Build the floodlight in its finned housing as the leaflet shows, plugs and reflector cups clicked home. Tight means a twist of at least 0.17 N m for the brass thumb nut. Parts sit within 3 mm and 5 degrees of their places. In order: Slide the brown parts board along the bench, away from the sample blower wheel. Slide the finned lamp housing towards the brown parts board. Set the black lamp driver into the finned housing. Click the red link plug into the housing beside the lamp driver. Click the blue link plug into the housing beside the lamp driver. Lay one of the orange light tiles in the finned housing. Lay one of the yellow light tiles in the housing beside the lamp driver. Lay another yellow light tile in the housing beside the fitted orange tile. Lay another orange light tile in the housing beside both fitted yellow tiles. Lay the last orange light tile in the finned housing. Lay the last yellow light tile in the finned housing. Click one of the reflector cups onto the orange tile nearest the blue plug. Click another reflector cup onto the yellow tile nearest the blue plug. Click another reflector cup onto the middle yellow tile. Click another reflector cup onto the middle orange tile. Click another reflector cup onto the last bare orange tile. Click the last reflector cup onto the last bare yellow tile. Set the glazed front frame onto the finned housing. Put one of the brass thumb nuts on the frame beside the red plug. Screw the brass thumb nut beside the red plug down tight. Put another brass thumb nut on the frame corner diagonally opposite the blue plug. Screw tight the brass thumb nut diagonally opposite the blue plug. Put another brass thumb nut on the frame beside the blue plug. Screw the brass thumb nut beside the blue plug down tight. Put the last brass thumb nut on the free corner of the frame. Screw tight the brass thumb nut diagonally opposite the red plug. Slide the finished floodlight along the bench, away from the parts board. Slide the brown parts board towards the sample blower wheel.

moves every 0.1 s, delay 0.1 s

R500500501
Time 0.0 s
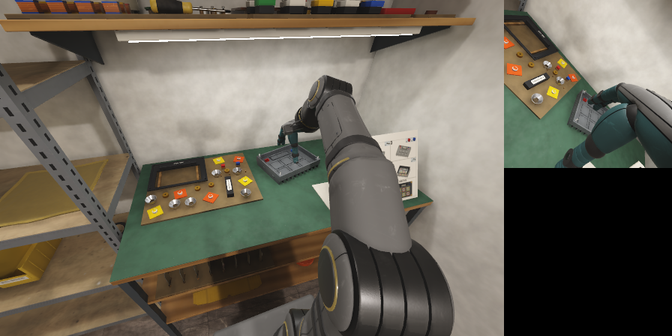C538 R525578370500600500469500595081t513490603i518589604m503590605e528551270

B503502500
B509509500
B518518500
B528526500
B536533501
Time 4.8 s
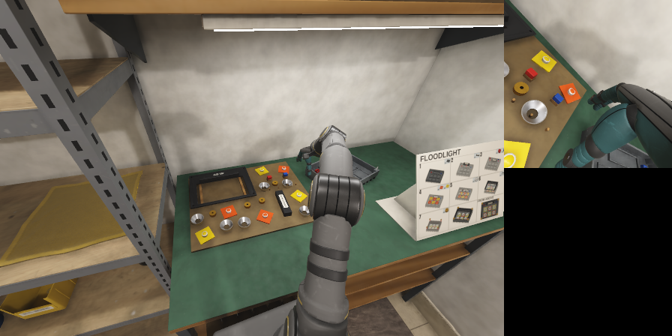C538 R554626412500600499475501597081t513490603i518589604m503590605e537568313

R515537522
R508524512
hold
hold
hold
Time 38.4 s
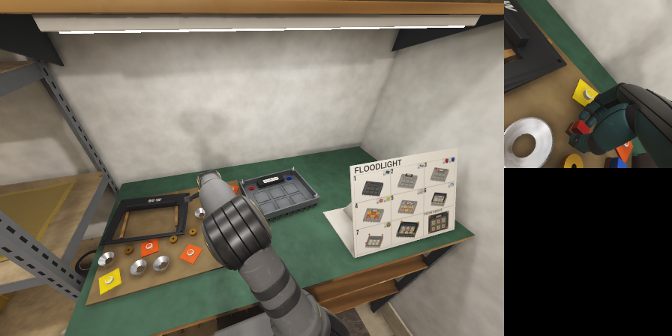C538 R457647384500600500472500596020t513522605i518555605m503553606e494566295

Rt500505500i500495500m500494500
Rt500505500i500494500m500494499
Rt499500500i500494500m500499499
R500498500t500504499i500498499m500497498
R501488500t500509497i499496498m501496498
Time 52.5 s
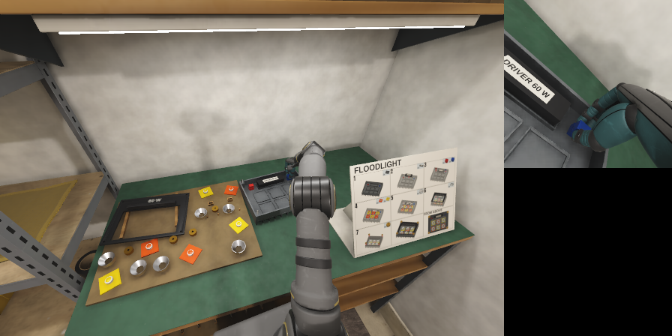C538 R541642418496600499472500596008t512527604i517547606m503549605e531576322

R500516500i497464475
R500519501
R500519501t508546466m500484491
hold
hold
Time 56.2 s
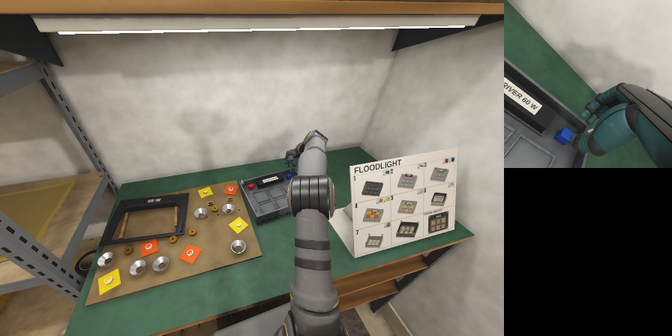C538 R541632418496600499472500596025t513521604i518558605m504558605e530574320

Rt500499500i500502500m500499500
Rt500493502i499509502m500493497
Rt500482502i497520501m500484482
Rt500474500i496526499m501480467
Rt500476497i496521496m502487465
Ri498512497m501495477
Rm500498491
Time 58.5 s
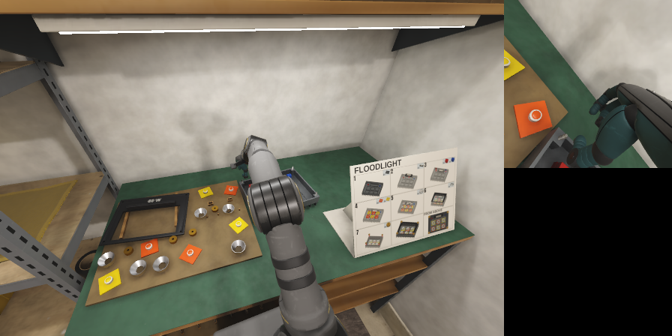C538 R486632406500600500460500592022t513515590i514563591m505537562e508567308

R481541496
R493528498
hold
hold
R501502500
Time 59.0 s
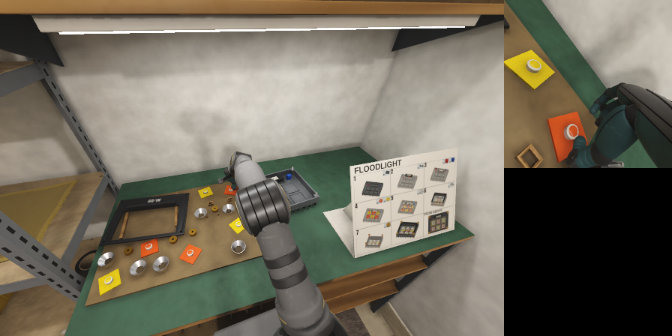C538 R476645404500600500457500590024t513515590i514565591m505537562e504570310

hold
hold
R501507500t500502500i500497500
R501515499t501504500i500495500
R501520499
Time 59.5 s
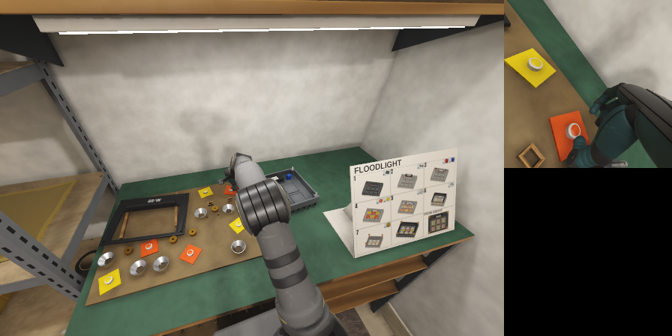C538 R476646404500600500457500590023t513515590i514564591m505537562e504570311

R501519499i501495500
R501513499t500502500i500495500
Ri501495500
R500503500t500503500i500495500
Rt501503500i501495500
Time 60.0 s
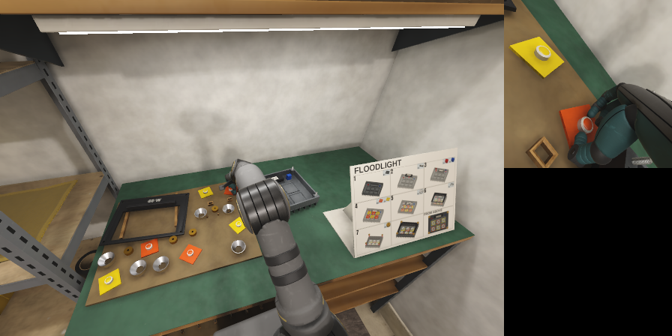C538 R476652404500600500457500590015t514519590i514556591m505537562e504572312

Rt501504500i501495500
Rt501504500i501495500
Ri500501500
R501499500t500501499i500499499m500500499
R501488500t500503498i500496498m500500497
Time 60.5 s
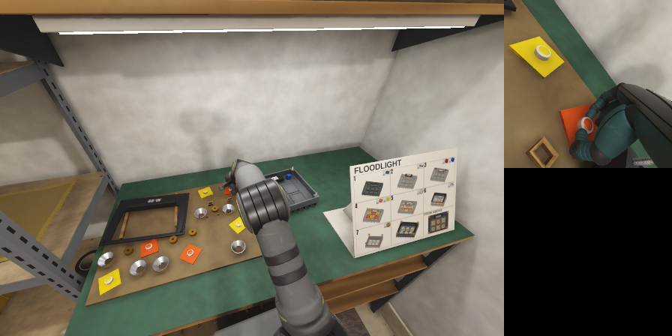C538 R476653404500600500457500590009t515523591i515552591m505537562e504572312

R502474499500501500500t500504498i501494498
R507455495501507500500m500500497
R517444488501514500500t500505498i501493497m500500497
R535449476500521500500
R552461465500527500500i501493497m500500497
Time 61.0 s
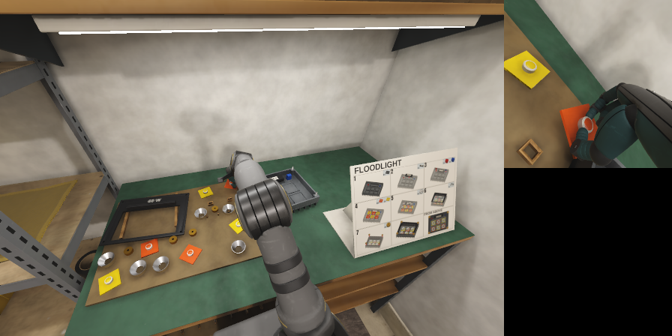C538 R479640402500600501465500594008t514524590i515552591m505537558e504568307

R567478458500532501500
R575490457500534501500
R581499464499536501500m500500498
R584504473499536500500e503492477
R587506486499536500500
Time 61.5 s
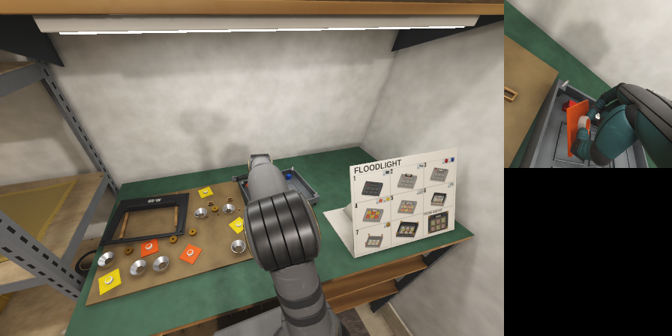C538 R505632387499600501507499600007t514524590i515552591m505537555e509556289

R588507497500535499500m500501498
R587509505500532499500
R582511510500528499500
R565515509500520499500
R546518507500513500500
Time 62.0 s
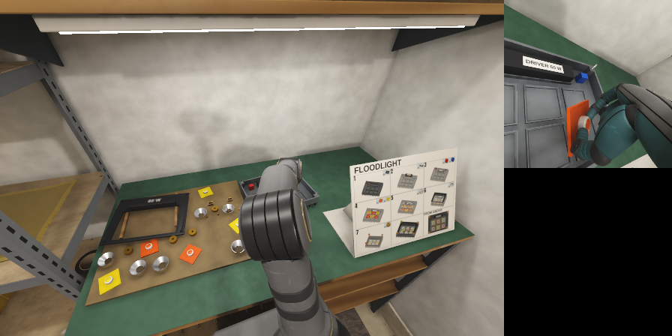C538 R538635387500600500548500588008t514524590i515552591m505538553e507558292

R526515504500507500500
Rt500503499
Rt500501499i500496498
Ri500496499m500499502
Rt500501499
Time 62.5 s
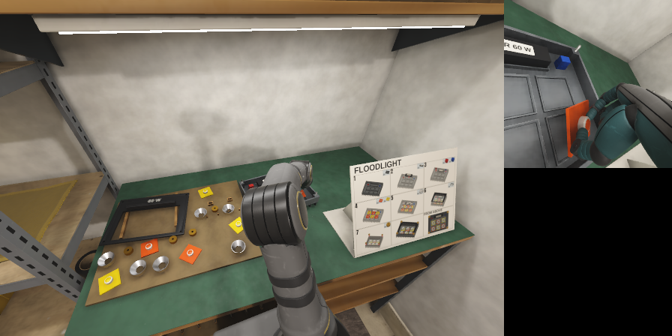C538 R547640388500600500556500583008t515524590i515552591m505538553e508561299

Rm500499503
R500501500500501500500
R502507500500505499500
R503514500500509499500
R503519500500509499500
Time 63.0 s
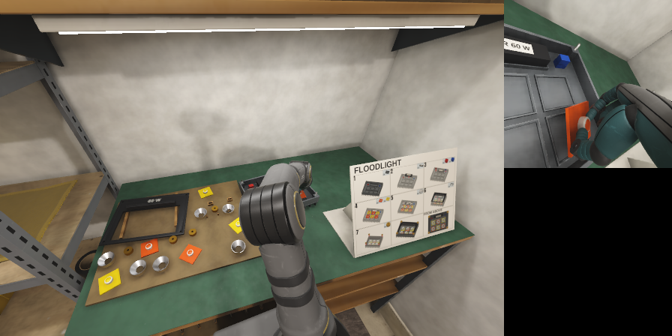C538 R547641388500600500558500582008t515524590i515552592m505537556e507561299

R503520500500508500500
R502517500
R502513500500503500500
R501508500i501496498
R502505500t499503499i501495498
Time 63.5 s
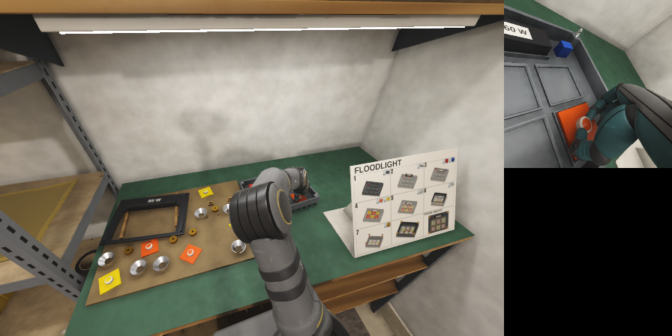C538 R548647388501600501565499576008t515523591i515551592m505537556e503565303

Ri501495498m500500499
Rt499504498m500501498
Rt499505498i501494497
Rt499506498m500501498
Rt499504499i501495498m500500499
R502502501t500501500i500498500m500499500
R502501501t500499500i500501500m500500501
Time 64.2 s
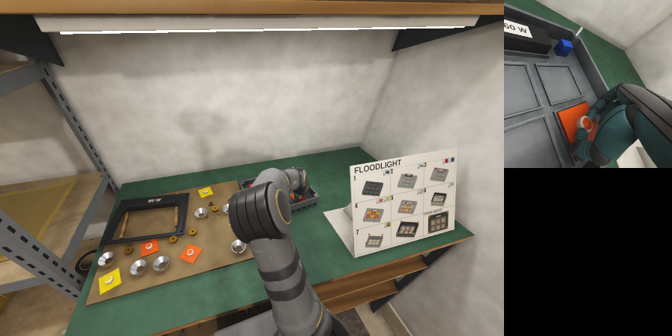C538 R548648388501600501565499576008t515523591i515551591m505537554e503565303

Rt500498500m500500501
R501499501t500497500i500502500
R501489501t499497500i499503500
R497476500t499494501i499508500m500500501
R481464500500497500500t497490500i498511500m500499504
R460459499500493500500t498494500i499509500m500499506
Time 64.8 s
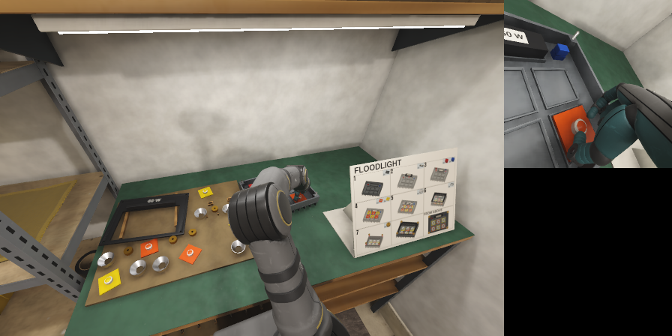C538 R548644388501600500565499576017t515518591i514557591m505537555e503565302

R440463498499489500500t499498499m500499506
R426471496499487500500t500501500m500500504
R419478489499485500500e484495465
R416484481500484500500e486495461
R420488468500483501500m500500501e492492454
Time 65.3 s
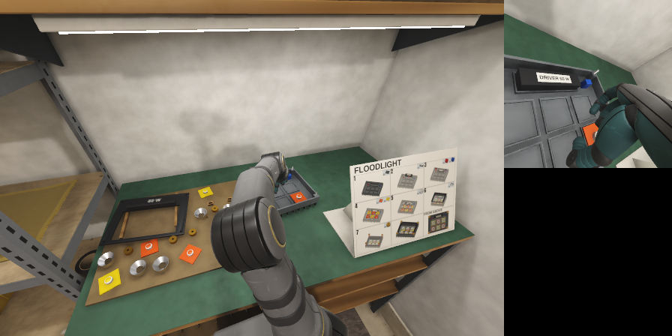C538 R523631386501600500552499585024t513514591i513564591m505536562e498561290

R425493456500483501500
R431499445499483501500
R438507440499483500500
R449524446499485500500
R462539457499487500500
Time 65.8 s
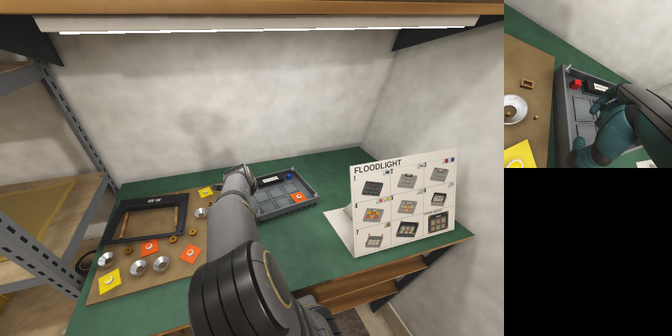C538 R495630368500600501532499595024t513514591i513564591m505536562e497558270

R477545473499490500500
R489542486
R496529495
hold
R500507500500499501500
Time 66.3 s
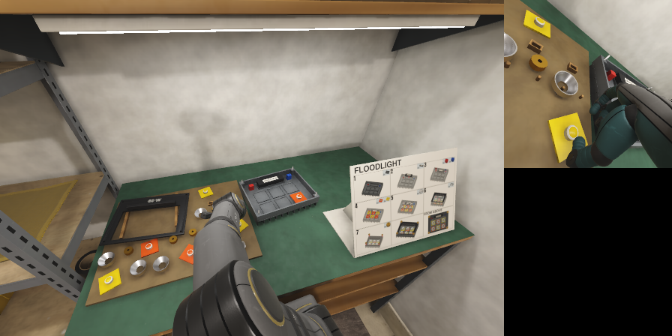C538 R487645359501600500522500598024t513514591i513564591m505536562e495560265

hold
hold
hold
R502507500t500503500i500497500
R503514500t501505500i501495500
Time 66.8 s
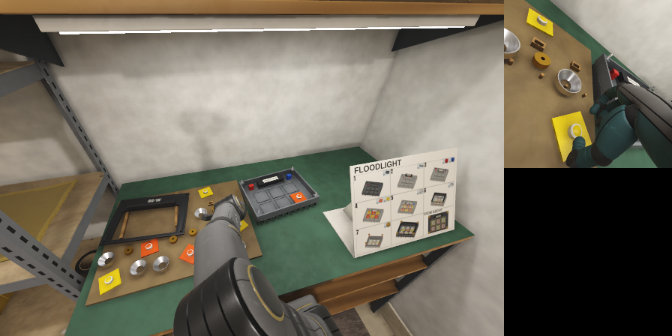C538 R487646359500600500521500598024t513514591i513564591m505536562e494560266

R503519500
R502519500499500500500i501495500
R501514500i500495500
Rt500502499i500495500
Rt500503499i500495500
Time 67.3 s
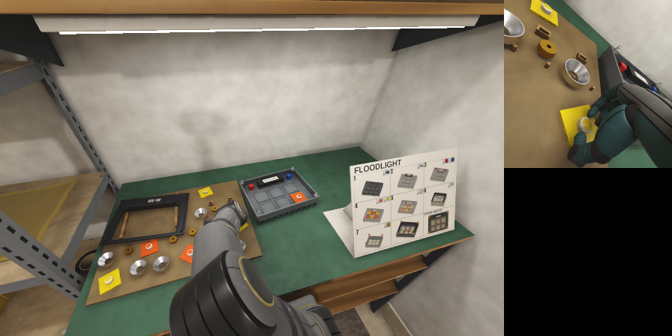C538 R487652359500600500521500598015t514519591i514557591m505536562e492561268

Rt500504500i500495500
Rt500504500i500496500
Ri500501500
Rt500499500i500499500
R501499500t500501499i500497499m500500499
R501489501t501503498i501495498m500500497
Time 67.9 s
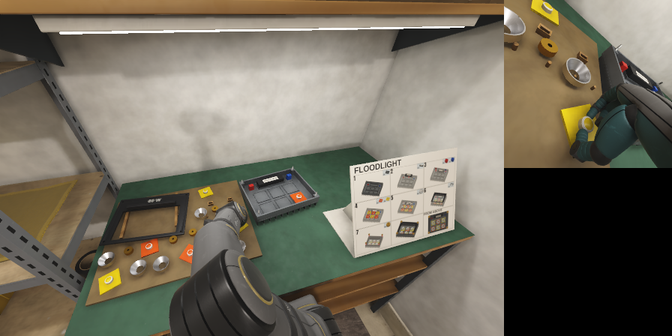C538 R487653359500600500521500598010t514523590i515553591m505536562e492561269

R502477503t501505498i501494498
R506464514500502500500m500500497
R514459528500505500500t500505499i501494498m500500497
R523463546500508500500
R532472560500510500500t500505498i501493497m500500497
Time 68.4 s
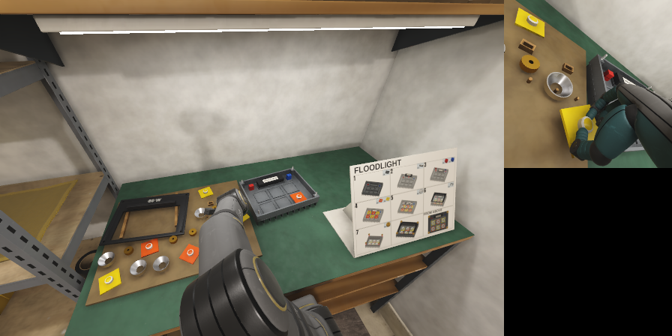C538 R489642364500600499524501597008t515524590i515552591m505537558e495559268

R540482567500512500500
R547489568500513500500
R556493563501513500500m500500498
R564496556501513500500
R571497546501513500500
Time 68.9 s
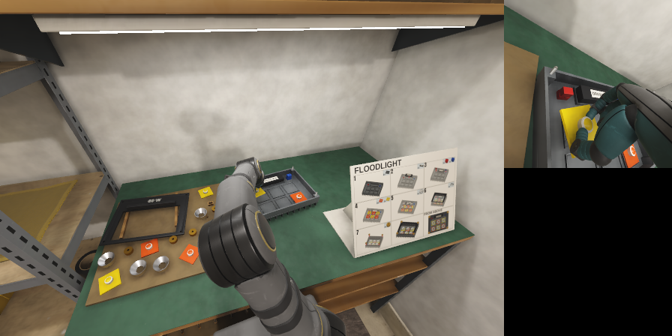C538 R506636388500600499539501592007t515524590i515552591m505537555e495562287

R576499537501513500500m500501498
R576502529501512500500
R572505524501510500500
R556511517500507500500
R538515511
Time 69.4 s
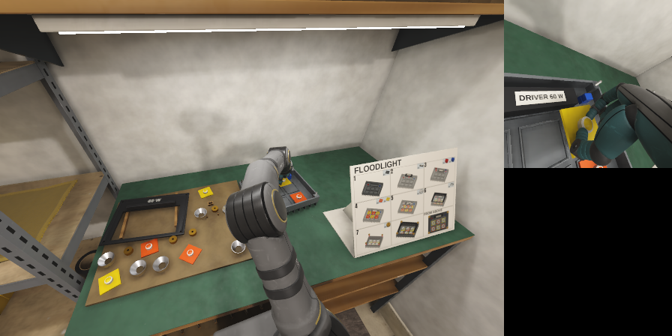C538 R534636401500600500553500585008t515524590i515552592m505538553e501567304

R520513506500502500500
R509508503
hold
hold
hold
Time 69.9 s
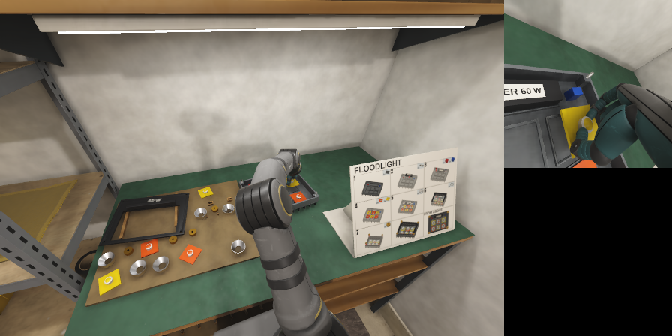C538 R541640404500600499555500583008t515524590i515552592m505538552e505569310

hold
R500507499501500499500
R500513499501499498500
R500518499
R500519499500498498500
R501517500
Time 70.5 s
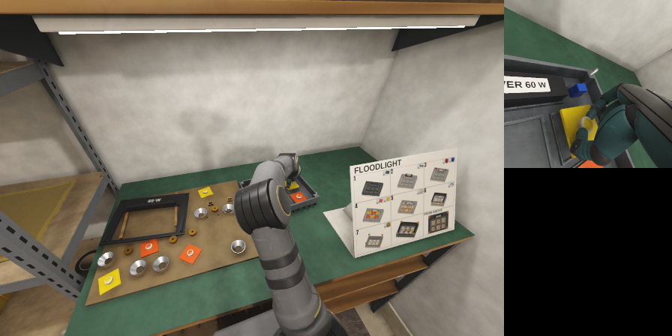C538 R541644403502600500555499584008t515524590i515552592m505538552e504570310

R501513500
hold
R500504500
hold
hold
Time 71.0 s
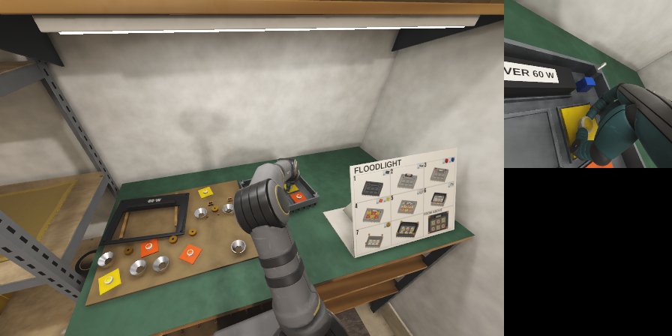C538 R541648403503600500554498584008t515524590i515552591m505538552e504571311

R500501500t499504499i501495498
R500500500t500501499i501498499
Rt500499500i500501500
R500498501t500498500
R500488501t500497500i500502500
R498475501500499500500t500497500i500502500
R486461500500493500500t499495500i499507500m500500502e500487484
R470454499500487500500t498492501i498510500m500499505
R448461498500479500500t499494500m500498506
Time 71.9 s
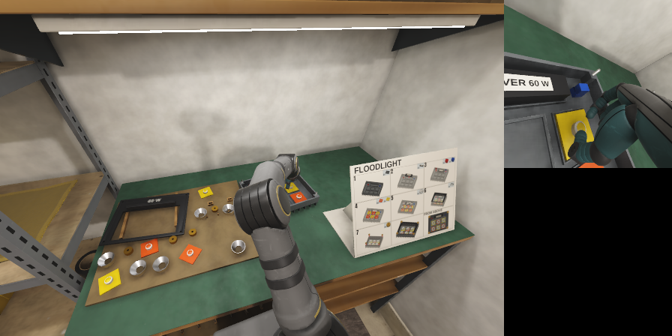C538 R540642403503600500552498585014t515520590i515556591m505538553e504569309

R431473498500474500500i499505500m500499506
R420484498500469501500m500500505
R415490498499467501500
R414492498499465501500
R415494498499464501500
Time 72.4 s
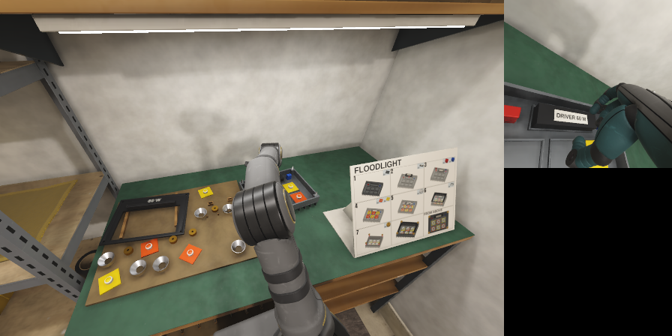C538 R515631403502600501521499598024t514514590i513565592m505536561e504563301

R416494498500464501500m500500501
R417494498500464501500
R416494497500464501500
R415495497499464501500
R414498498499465501500
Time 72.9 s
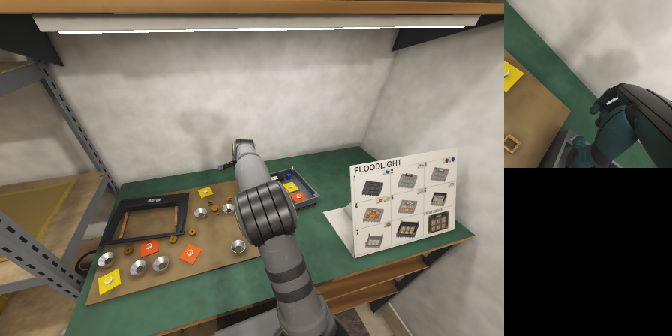C538 R481629402502600501472500596024t514514590i513565592m505536562e505564302

R417505498499466501500
R432524498499470501500
R452542499500474501500e490531526
R473550500500481502500e494525521
R488546500500487502500
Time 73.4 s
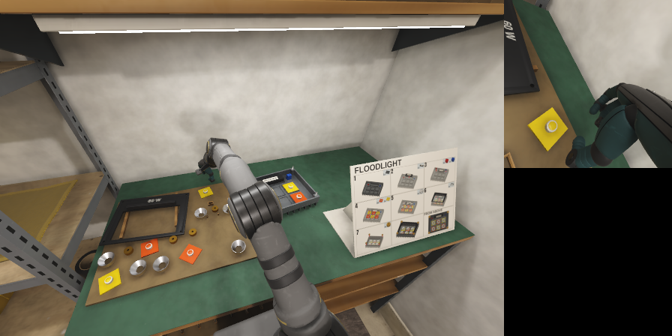C538 R452634401501600500434501575024t514514590i513565592m505536562e500574312

R497531500500493501500
hold
hold
hold
hold
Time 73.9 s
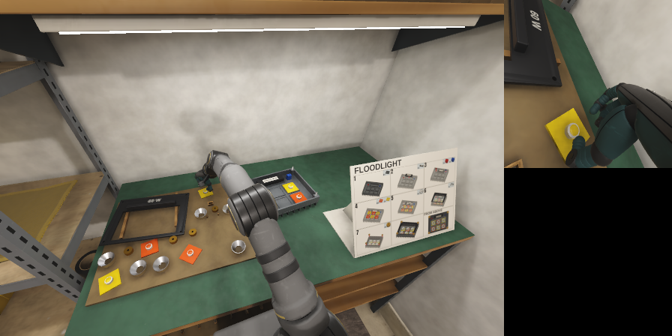C538 R449646401500600500426500567024t514514590i513565592m505536562e500579316

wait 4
R501499500
hold
hold
R501507499t500505500i501495500
R501514499
R501519499i500495500
R501518499i500495500
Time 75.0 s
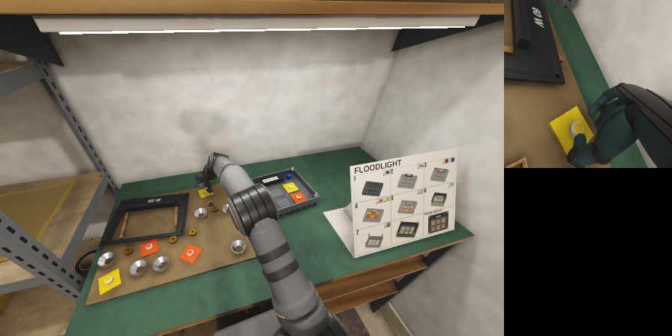C538 R449648401500600500426500567018t514518590i514560592m505536562e500579316

R501513499i500495500
Rt501502500i501495500
Rt501503500i501495500
Rt501504500i501495500
Rt500504500i500495500
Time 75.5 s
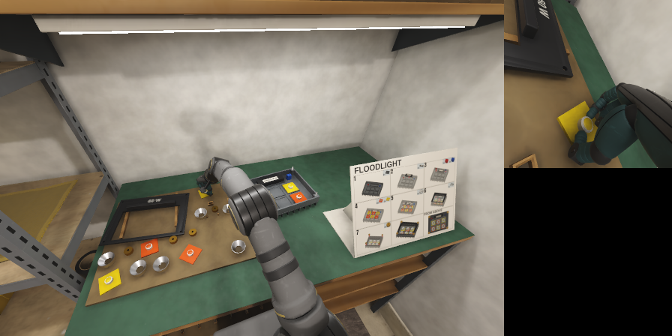C538 R449652401500600500426500567011t514521590i515553592m505536562e500580317

Rt500504500i500501500
Rt500500499i500499499
R501498500t500502498i501496498m500500498
R500488500t500504498i501493497m500500497
R501475500500501500500
R507457499500508500500t500505499i501493498m500500497
R517446497500517500500t500505498m500500497
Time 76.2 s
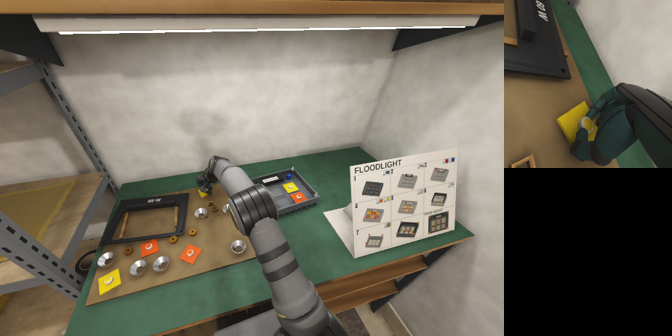C538 R449650400500600500426500567008t514524590i515552591m505536560e500579316

R535451493500526500500i501493497
R550464488500531500500m500500497
R560479486500534501500
R564489485500535501500
R564494486500535500500m500500498
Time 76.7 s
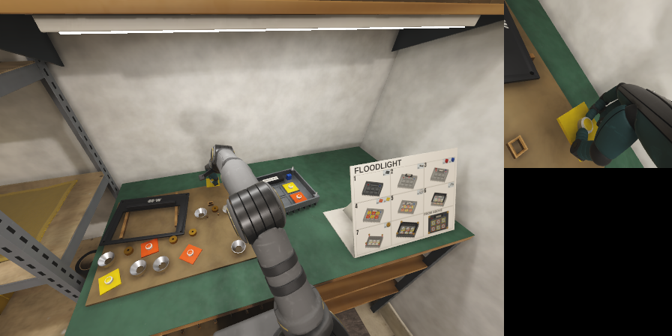C538 R462634398500600500450500587007t514524591i515552592m505536556e501567304

R562497486499535500500
R561498487499535500500
R560498487500536500500m500501499
R560498487500536499500e488497478
R560498487500536499500
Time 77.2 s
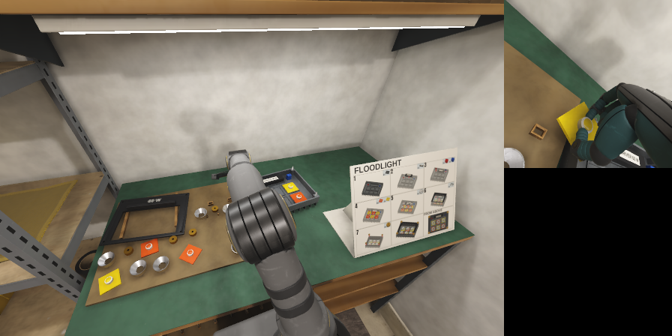C538 R486632392499600500495500600007t514524591i515552592m505537554e502560293

R560497486500536499500
R562497486500535499500
R564497486500535499500
R567498485500535499500
R567504485500534499500
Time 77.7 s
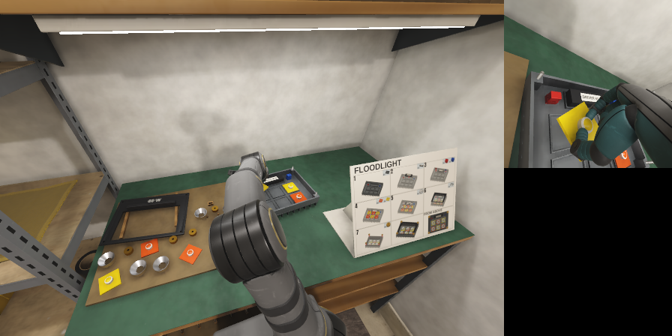C538 R509632387499600500542500591008t514524591i515552592m505537553e498560287

R564512485499531499500
R547521490500524499500
R528527494499516499500
R512522497500509500500
R505513499
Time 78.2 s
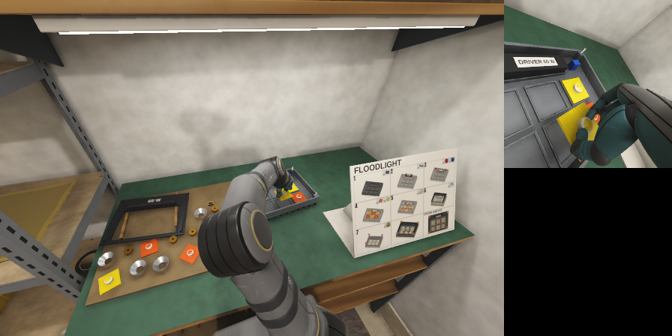C538 R530637382500600500573500568008t514524591i515552592m505537553e493564290

hold
hold
hold
hold
R500507501499501498500
R501514501498501496500
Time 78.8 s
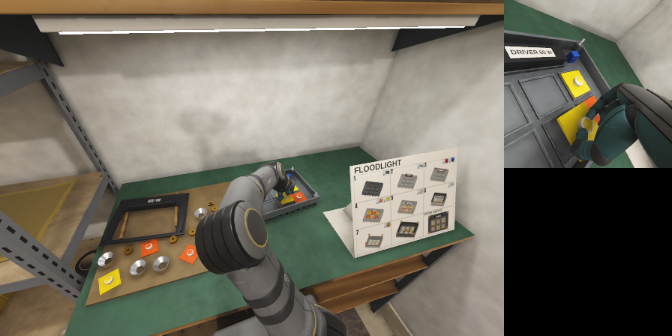C538 R532640382500600500575500566008t514524591i515552592m505537553e492566292

R501519501
R501519501499501497500
R500516500
R500513500
hold
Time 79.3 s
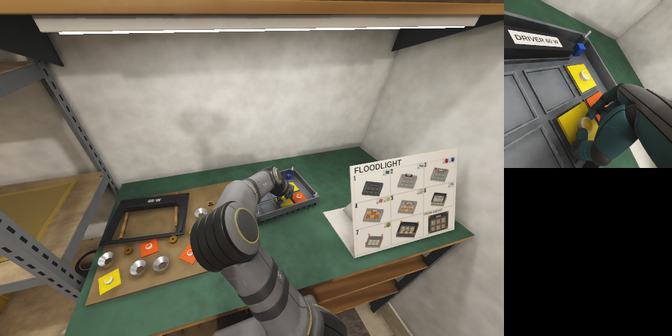C538 R532646382504600498576498565008t514524591i515552592m505537553e489569295

hold
R501502500
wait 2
Rt500503499i501494498
R501500500t500501499i500498499
Rt500499500i500501500
R501498501t500498500
R501488501t500498500i500502500
R499475500500499500500t500497500i500503500
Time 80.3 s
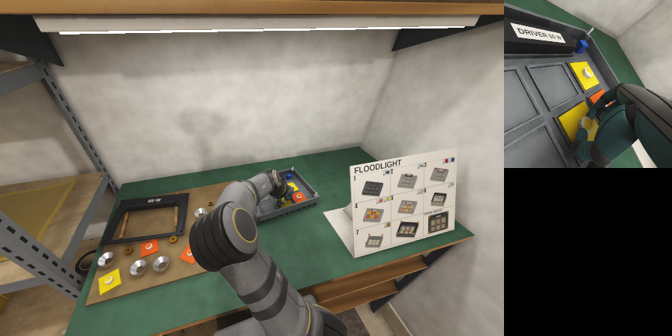C538 R532648382504600498576498565010t515523591i515553592m505537553e489570295

R488459497500494500500t499494500i499507500m500500501
R475450494500488500500t499491501i499511500m500499505
R454456489500481501500t499494500i499509500m500500505
R437468484500476501500m500500505e508483457
R424482480499472501500m500500505
